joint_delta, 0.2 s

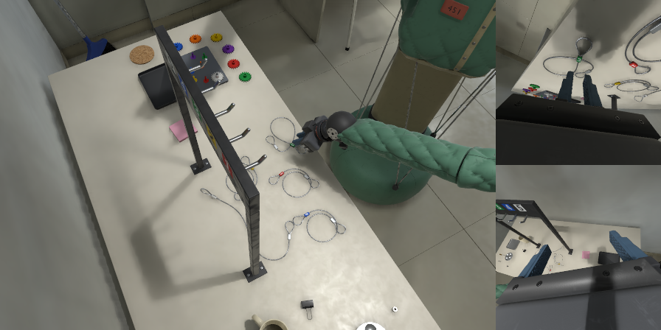R joints 69 119 -33 123 94 -67 -150, 457 -686 682, 78 -22 -58, -26 -97 2, 110. L joints 90 4 -115 107 -109 31 -162, 533 -324 67, -5 -57 -82, 100 -7 0, 19. Torso joints 654. Camera 1186 -154 1170, -40 -22 -89, -45 89 -3

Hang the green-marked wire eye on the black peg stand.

L499499500500498501502500
